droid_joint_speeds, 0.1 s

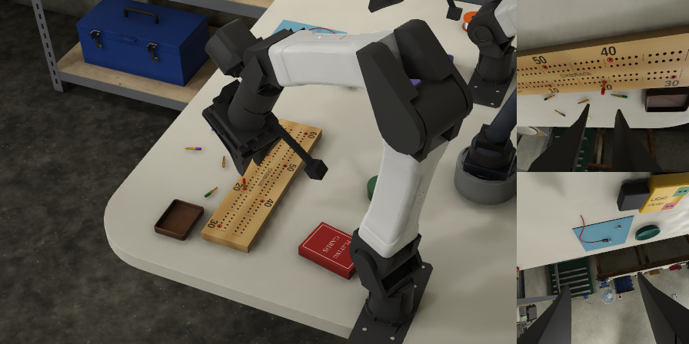R joints -6 -53 148 32 80 -4, 286 -299 118, 80 9 -60, -8 100 4, 75. L joints 24 -10 125 38 90 1, 331 180 80, 42 -19 -89, 39 92 -1, 30. Camera -141 1059 963, 34 -66 -67, -91 -42 -5

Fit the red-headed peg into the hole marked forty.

[0.00, 0.00, 0.00, 0.00, 0.00, 0.00, 0.00, 0.01, 0.01, 0.00, 0.00, 0.06, 0.06, 0.60]
